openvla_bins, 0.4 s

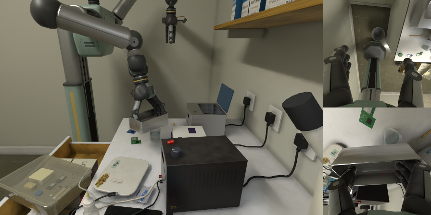R -47 49 748, 21 97 12, 72 -24 65, 95, tips 0 -60 146, 23 52 147, 0 52 147, -23 52 147. L 57 -417 1153, 0 94 34, -2 34 -94, 126, tips 0 76 145, 23 -74 147, 0 -74 147, -23 -74 147. Camera 427, 0 -94 -34

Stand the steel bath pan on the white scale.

109 141 94 129 182 147 255 128 128 128 128 128 128 128 128 128 128 128 128 128 128 128 128 128 128 255 128 128 128 128 128 128 128 128 128 128 128 128
